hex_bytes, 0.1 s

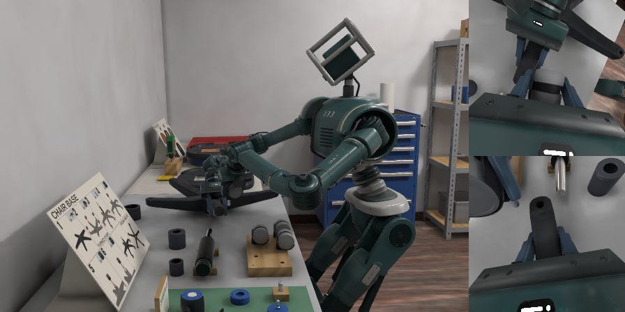R -73 520 1537, 11 73 -68, -98 -2 -18, 42. L -19 436 1513, -13 82 56, 95 -6 30, 55. Base. Camera 1326, -1 20 98, 100 3 0

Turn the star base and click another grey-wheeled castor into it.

8027B08048398047B6B49800800800800800800957800800800
